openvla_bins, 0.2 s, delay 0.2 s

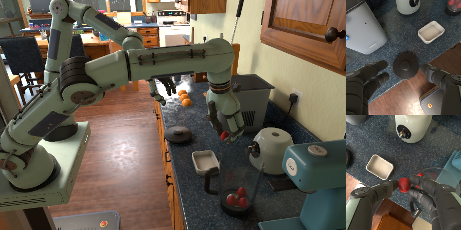R 177 62 782, 20 79 58, 59 38 -72, 21, tips 0 -22 177, 15 21 178, -15 22 178. L -27 -92 1100, 53 79 32, -37 55 -75, 73, tips 0 51 177, 15 -44 178, -15 -44 178. Camera 1589, -2 -88 -47

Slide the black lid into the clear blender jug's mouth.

137 140 107 130 129 125 10 128 128 128 128 128 128 128 128 128 135 144 138 123 149 117 108 128 128 129 128 126 129 128 126 129
